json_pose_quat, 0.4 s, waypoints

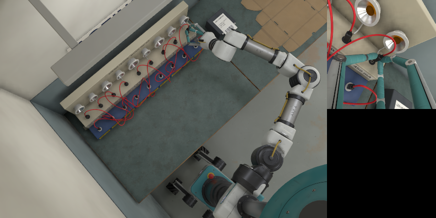R 720 -530 139, 81 -17 -56, -3 -97 26, 6, tips 0 -17 197, -2 3 198, -7 1 201. Base. Camera 381 68 1525, 12 -13 -98, -76 -64 0
{"arm": {"position": [0.720, -0.530, 0.139], "rotation": [0.122, 0.882, 0.045, 0.453], "gripper": 0.006, "thumb": [0.000, -0.017, 0.197], "index": [-0.002, 0.003, 0.198], "middle": [-0.007, 0.001, 0.201]}, "base": [0.000, 0.000, 0.000]}

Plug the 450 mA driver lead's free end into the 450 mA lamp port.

{"arm": {"position": [0.720, -0.530, 0.131], "rotation": [0.130, 0.881, 0.048, 0.452], "gripper": 0.051, "thumb": [0.000, 0.011, 0.187], "index": [-0.036, -0.021, 0.174], "middle": [0.037, -0.021, 0.172]}}
